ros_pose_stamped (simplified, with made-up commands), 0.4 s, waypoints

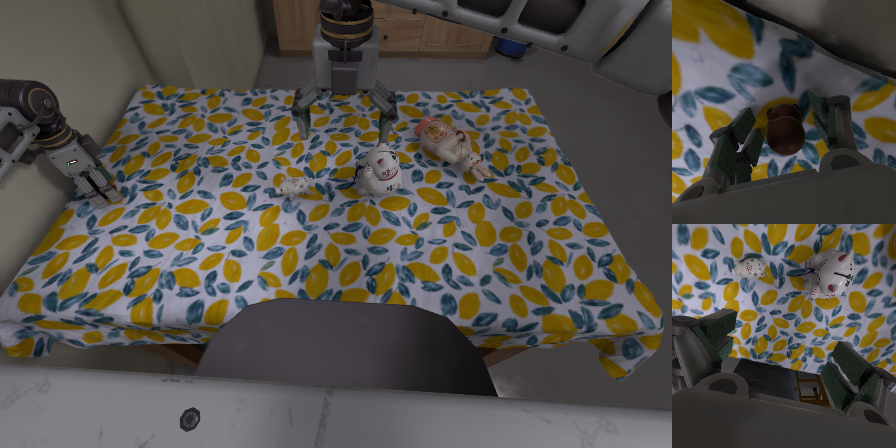R 507 19 249, 0 0 -100, 0 -100 0, 112. L 552 588 19, 1 0 -100, 77 64 1, 70. Camera 98 7 575, 57 3 -82, 6 -100 0
right_pose: {position: {x: 0.5072, y: 0.0186, z: 0.2493}, orientation: {x: 1.000, y: 0.000, z: -0.001, w: 0.001}}
right_gripper: {position: 0.1119}
left_pose: {position: {x: 0.5515, y: 0.5882, z: 0.0190}, orientation: {x: 0.423, y: 0.906, z: 0.003, w: 0.001}}
left_gripper: {position: 0.0699}

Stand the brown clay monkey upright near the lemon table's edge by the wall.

right_pose: {position: {x: 0.5071, y: 0.0185, z: 0.2495}, orientation: {x: 1.000, y: 0.000, z: -0.001, w: 0.001}}
left_pose: {position: {x: 0.5519, y: 0.5767, z: 0.1023}, orientation: {x: 0.423, y: 0.906, z: 0.003, w: 0.001}}
